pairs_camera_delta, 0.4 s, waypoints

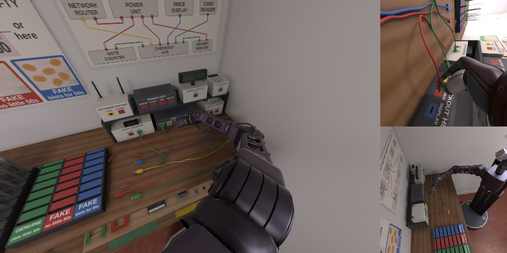R -67 -7 803, -22 7 97, -94 25 -23, 1, tips 13 30 105, 13 49 106, 6 38 53, -9 36 47, -18 35 43. Base. Head -52 45. Camera 622, 0 -71 -71

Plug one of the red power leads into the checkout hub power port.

position x=-7 y=+2 z=+21 rotation rx=+1.9 ry=-2.9 rz=-0.7 grip=-1 thumb thumb_x=+1 thumb_y=+10 thumb_z=-4 index index_x=+1 index_y=-10 index_z=-4 middle middle_x=+0 middle_y=+0 middle_z=+0 ring ring_x=+0 ring_y=+0 ring_z=+0 little little_x=+1 little_y=-1 little_z=+1 | base forward=+0 left=+0 turn_left=+0.0 | head pan=+0.1 tilt=+0.0
